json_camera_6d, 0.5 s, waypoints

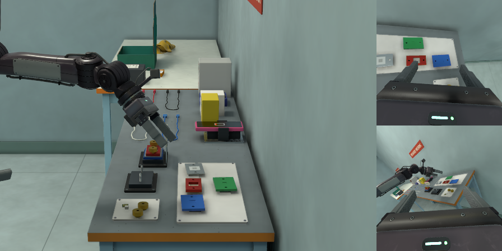R -378 55 1184, 72 -13 68, 60 62 -51, 110. L -55 34 1563, 64 76 -4, -18 10 -98, 98. Base. Camera 651, 0 -96 -29
{"right": {"position": [-0.378, 0.055, 1.184], "rotation": [0.352, -0.776, -0.524, 0.599, 0.617, -0.511], "gripper": 0.110}, "left": {"position": [-0.055, 0.034, 1.563], "rotation": [0.744, -0.637, -0.200, -0.176, 0.101, -0.979], "gripper": 0.098}, "base": [0.000, 0.000, 0.000]}

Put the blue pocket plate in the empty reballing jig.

{"right": {"position": [-0.378, 0.055, 1.185], "rotation": [0.352, -0.776, -0.524, 0.600, 0.617, -0.510], "gripper": 0.110}, "left": {"position": [0.012, 0.158, 1.541], "rotation": [0.939, -0.340, -0.061, 0.045, 0.295, -0.954], "gripper": 0.098}, "base": [0.000, 0.000, 0.000]}
